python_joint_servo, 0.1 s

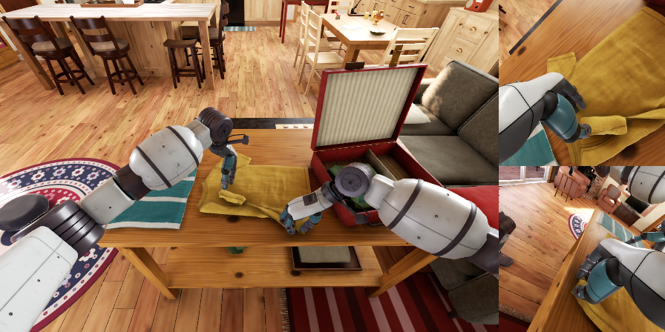R joints 57 54 -53 112 85 -63 -48, 549 -162 805, 0 0 -100, 2 100 0, 17, tips 22 39 153, 30 77 155, 6 77 154. L joints 73 26 -55 87 50 -95 36, 724 84 834, -50 8 -86, -85 14 50, 37, tips 22 -29 153, 30 -87 155, 6 -87 155. Torso joints 483. Base. Head 0 45. Camera 196 0 1449, 71 0 -71, 0 -100 0
right.servo_j([0.990, 0.945, -0.929, 1.951, 1.481, -1.096, -0.834])
right.gripper.move(0.017)
right.move_thumb(0.022, 0.039, 0.153)
right.move_index(0.030, 0.077, 0.155)
right.move_middle(0.006, 0.077, 0.154)
left.servo_j([1.280, 0.461, -0.960, 1.515, 0.871, -1.658, 0.627])
left.gripper.move(0.037)
left.move_thumb(0.022, -0.029, 0.153)
left.move_index(0.030, -0.087, 0.155)
left.move_middle(0.006, -0.087, 0.155)
torso.move(0.483)
base.move(0.000, 0.000, 0.000)
head.move(-0.002, 0.785)

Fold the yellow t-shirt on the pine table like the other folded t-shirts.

right.move_thumb(0.022, 0.040, 0.153)
left.servo_j([1.249, 0.503, -0.953, 1.617, 0.820, -1.592, 0.639])
left.gripper.move(0.054)
left.move_thumb(0.022, -0.020, 0.153)
left.move_index(0.030, -0.096, 0.155)
left.move_middle(0.006, -0.096, 0.155)
